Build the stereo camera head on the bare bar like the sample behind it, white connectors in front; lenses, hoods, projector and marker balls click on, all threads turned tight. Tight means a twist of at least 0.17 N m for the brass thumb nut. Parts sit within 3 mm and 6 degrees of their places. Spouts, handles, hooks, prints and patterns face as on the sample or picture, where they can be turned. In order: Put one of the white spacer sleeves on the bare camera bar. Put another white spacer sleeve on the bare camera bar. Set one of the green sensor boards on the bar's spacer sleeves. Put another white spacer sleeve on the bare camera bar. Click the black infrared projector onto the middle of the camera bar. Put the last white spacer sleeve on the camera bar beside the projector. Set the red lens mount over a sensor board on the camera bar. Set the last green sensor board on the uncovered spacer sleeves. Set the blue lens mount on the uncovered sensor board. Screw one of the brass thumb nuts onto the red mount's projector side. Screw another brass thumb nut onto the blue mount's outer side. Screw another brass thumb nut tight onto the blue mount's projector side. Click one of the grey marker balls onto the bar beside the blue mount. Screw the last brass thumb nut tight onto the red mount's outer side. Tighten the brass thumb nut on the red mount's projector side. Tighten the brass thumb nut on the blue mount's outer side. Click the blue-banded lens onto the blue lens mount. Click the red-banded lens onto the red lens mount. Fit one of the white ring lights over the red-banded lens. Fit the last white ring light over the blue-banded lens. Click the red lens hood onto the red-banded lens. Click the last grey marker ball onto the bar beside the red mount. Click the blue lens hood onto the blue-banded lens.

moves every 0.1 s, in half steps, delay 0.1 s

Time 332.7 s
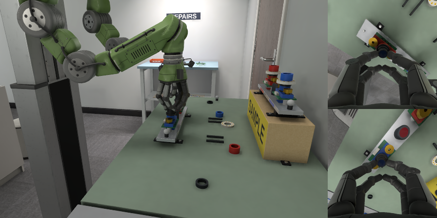C519 R507561436502600498587499549021t518480646i518517646m482507643r482493643e433524434 L510562479498600500541501409018t518518647i518484647m482492644r482508644e448516519

R496498501t500496500i500505500m500507501r500493501e500492500 Le502502500
R498482500m500511502r500489502 L498498500t500497499i500504498m500497501r500503501
R498464500t500499500m500511503r500489503 Lt500494498i500507497m500501500r500499500
R498460500i500502500m500509502r500491502 Lt500492497i500510496m500505498r500496498
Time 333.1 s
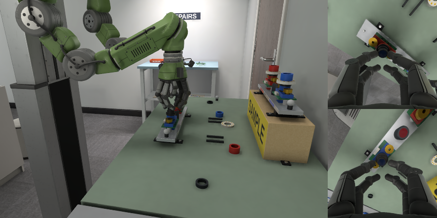C519 R507559436502600498587499549029t518477646i518521646m482515644r482485644e433523434 L510562479498600500541501409019t518518647i518483647m482489645r482511645e448517519

R496464501 Lt500491497i500512496m500506498r500494498
R498478500m500503501r500497501 Li500511496
Rm500502501 Lt500492497r500498499
Lt500493498i500510497m500501500r500499500
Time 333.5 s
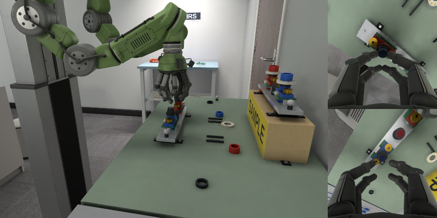C519 R507553436502600498587500549029t518477646i518523646m482522646r482478646e434519434 L510562479498600500541501409018t518517647i518484647m482493644r482507644e448517519

Rr500499500 Lt500494498i500508497m500499500r500501500
Lt500495499i500507498m500498501r500502501
L498496500t500496499i500506498m500497501r500503501
L498494500
L498490500t500496498i500505498m500497501r500503501
L498488500t500497499
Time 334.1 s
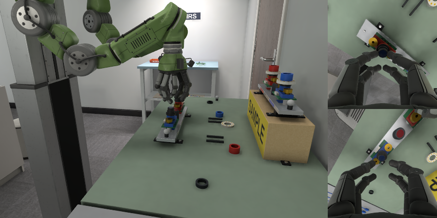C519 R507553436501600498587500549029t518477646i518523646m482523647r482477647e435519434 L510561479498600500541501409018t518518647i518483647m482490645r482509645e448517519

L498488500t500497499i500503499
L498488500t500498500i500502500
Lt500500501i500497501m500496501r500504501
Li500497501
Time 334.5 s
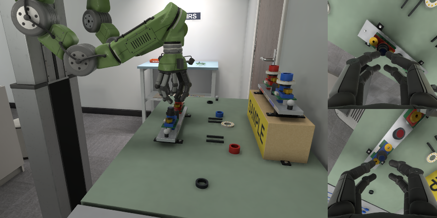C519 R507553436501600498587500549029t518477646i518523646m482523647r482477647e435519434 L510559479498600500541501409010t518514646i518488645m482488645r482511645e448515519

Lt500501500m500497501
hold
Lt500503499i500497500m500497500r500503500
L498492500t500508500i500492500m500492500r500508500
L498482500r500508500
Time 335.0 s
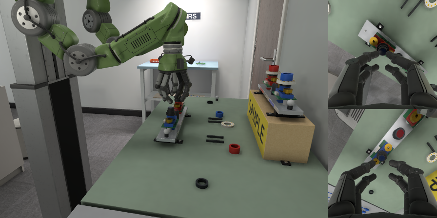C519 R507553436501600498587500549029t518477646i518523646m482523647r482477647e435519434 L510559479498600500541501409015t518515646i518485646m482485647r482515646e448515519

L498464500
Re502502500 L498450500e505464497
L498460500
hold
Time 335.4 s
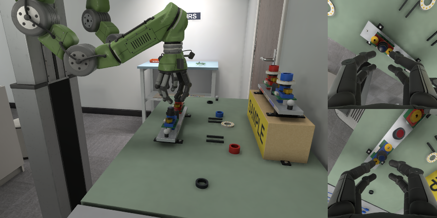C519 R507553436502600498587499549029t518477646i518523646m482523647r482477647e435519434 L510551479498600500541501409029t518523647i518478646m482477647r482523646e449510519

hold
hold
Lt500501500
Lt500508502i500492502m500493502r500507502
Lt500523505i500476505m500476505r500524505
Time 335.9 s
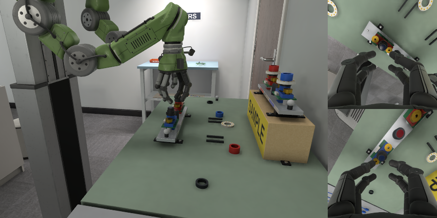C519 R507553436501600498587500549029t518477646i518523646m482523647r482477647e435519434 L510550479498600500541501409030t518523647i518477646m482477647r482523646e449509519

Lt500538503i500460503m500460503r500540503
Lt500541498i500458498m500458498r500542498
Lt500527495m500471495
Lt500513496i500486496r500514496
